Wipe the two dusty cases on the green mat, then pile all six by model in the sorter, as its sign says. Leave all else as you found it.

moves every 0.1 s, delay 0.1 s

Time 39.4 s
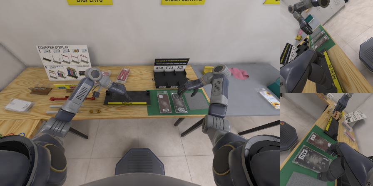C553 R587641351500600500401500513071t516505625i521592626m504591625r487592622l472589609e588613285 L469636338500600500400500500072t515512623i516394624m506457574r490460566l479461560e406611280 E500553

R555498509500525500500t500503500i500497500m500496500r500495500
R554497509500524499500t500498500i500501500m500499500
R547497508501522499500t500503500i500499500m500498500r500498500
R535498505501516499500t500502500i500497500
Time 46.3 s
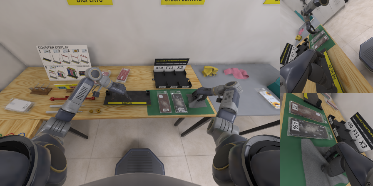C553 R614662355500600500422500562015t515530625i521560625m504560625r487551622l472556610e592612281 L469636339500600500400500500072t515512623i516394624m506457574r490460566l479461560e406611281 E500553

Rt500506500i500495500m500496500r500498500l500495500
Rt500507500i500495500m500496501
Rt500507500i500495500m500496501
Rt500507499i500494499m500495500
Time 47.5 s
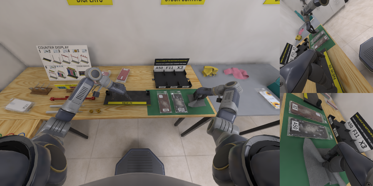C553 R614662355500600500422500562000t515539625i522552626m504551626r487547621l472549610e592612281 L469636339500600500400500500072t515512623i516394624m506457574r490460566l479461560e406611281 E500553

R500501498
R500497498
R499492499
R499484499
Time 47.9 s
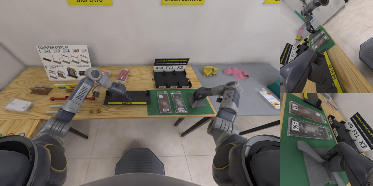C553 R614662355500600500422500562000t515540625i522552626m504551626r487547621l472549610e592612281 L469636339500600500400500500072t515512623i516394624m506457574r490460566l479461560e406611281 E500553

R500475499
R500465499
R499457499e508491502
R499456498
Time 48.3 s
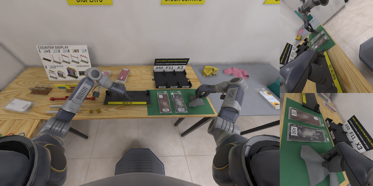C553 R614652355500600500422500562000t515540625i522552626m504551626r487547621l472549610e593612281 L469635339500600500400500500072t515512623i516394624m506457574r490460566l479461560e406611280 E500553

R500459499
R500469499
R499479499
R499490499
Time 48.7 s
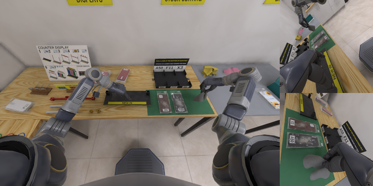C553 R614635355500600500422500563000t515540625i522552626m504551626r487547621l472549610e596608282 L469636339500600500400500500072t515512623i516394624m506457574r490460566l479461560e406611280 E500553

R499496499
R499499499
hold
hold
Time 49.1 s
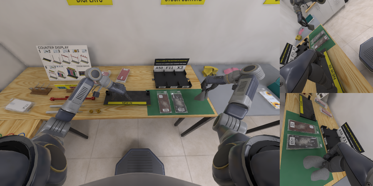C553 R614633355500600500422500563000t515540625i522552626m504551626r487547621l472549610e597607283 L469636339500600500400500500072t515512623i516394624m506457574r490460566l479461560e406611280 E500553

hold
hold
hold
hold
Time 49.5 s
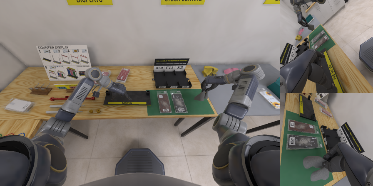C553 R614633355500600500422500562000t515540625i522552626m504551626r487547621l472549610e597607283 L469636339500600500400500500072t515512623i516394624m506457574r490460566l479461560e406611280 E500553

hold
hold
hold
hold
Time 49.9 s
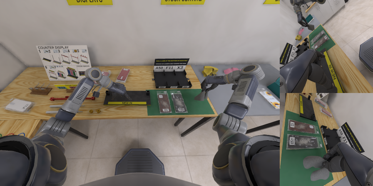C553 R614633355500600500422500562000t515540625i522552626m504551626r487547621l472549610e597607283 L469636339500600500400500500072t515512623i516394624m506457574r490460566l479461560e406611280 E500553

hold
hold
hold
hold
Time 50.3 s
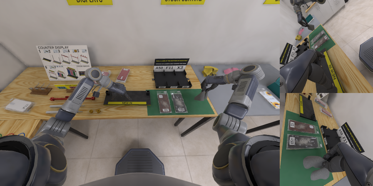C553 R614633355500600500422500562000t515540625i522552626m504551626r487547621l472549610e597607283 L469636339500600500400500500072t515512623i516394624m506457574r490460566l479461560e406611280 E500553

hold
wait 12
R491499500
R481499501
R468498503
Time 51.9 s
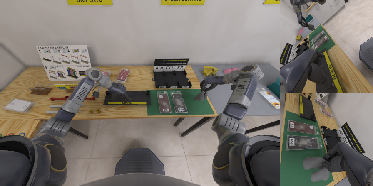C553 R612633355500600500422500562000t515540625i522552626m504551626r487547621l472549610e596607283 L469636339500600500400500500072t515512623i516394624m506457574r490460566l479461560e406611280 E500553

R457498504
R449499505
R446502505
R448512505
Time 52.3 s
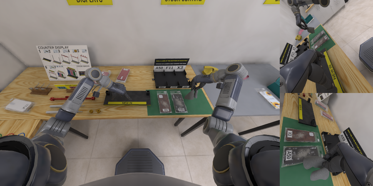C553 R593633358500600500422500563000t515540625i522552626m504551626r487547621l472549610e588614282 L469636339500600500400500500072t515512623i516394624m506457574r490460566l479461560e406611280 E500553

R455524504
R469536503
R483542501
R493537500
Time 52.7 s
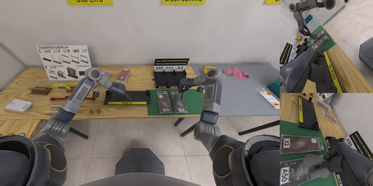C553 R576645360500600500422500562000t515540625i522552626m504551626r487547621l472549610e579621279 L469636339500600500400500500072t515512623i516394624m506457574r490460566l479461560e406611280 E500553

R498527499
R500518499
R500512499
R500506499
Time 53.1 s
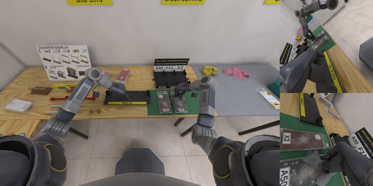C553 R575656360500600500422500562000t515540625i522552626m504551626r487547621l472549610e576624276 L469636339500600500400500500072t515512623i516394624m506457574r490460566l479461560e406611280 E500553

hold
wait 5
R501499499
hold
R500500499
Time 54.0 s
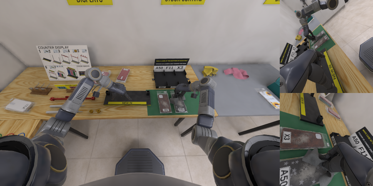C553 R575657360500600500422500562000t515540625i522552626m504551626r487547621l472549610e576624276 L469636339500600500400500500072t515512623i516394624m506457574r490460566l479461560e406611280 E500553

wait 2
R500500499
R500501497
R501501490
R501500480
R502501473
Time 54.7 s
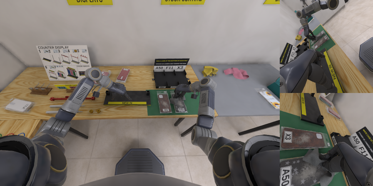C553 R576657358500600500422500562000t515540625i522552626m504551626r487547621l472549610e576625274 L469636339500600500400500500072t515512623i516394624m506457574r490460566l479461560e406611280 E500553

R502501469
R502501468
R502501469
R502502472
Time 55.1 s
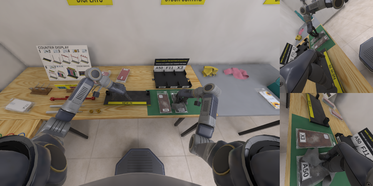C553 R576658348500600500422500563000t515540625i522552626m504551626r487547621l472549610e572630265 L469636339500600500400500500072t515512623i516394624m506457574r490460566l479461560e406611281 E500553

R501502478
R501501495
R501502513
R501502526
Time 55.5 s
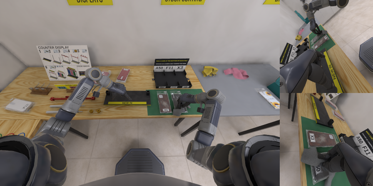C553 R577658338500600501422500563000t515540625i522552626m504551626r487547621l472549610e569632260 L469636339500600500400500500072t515512623i516394624m506457574r490460566l479461560e406611281 E500553

R501501531
R501501531
R501501531
R500501528
